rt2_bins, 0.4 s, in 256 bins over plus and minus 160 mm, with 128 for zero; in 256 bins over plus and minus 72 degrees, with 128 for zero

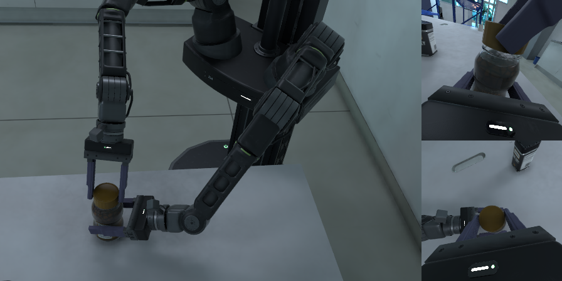R 719 -3 160, 44 29 -85, 55 -84 -1, 65. L 728 -25 59, 45 -85 -26, -88 -47 0, 75. Camera 1241 566 1166, -61 -35 -72, -59 80 11

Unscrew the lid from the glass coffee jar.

0 128 128 128 128 128 168 141 128 128 128 128 128 128 104
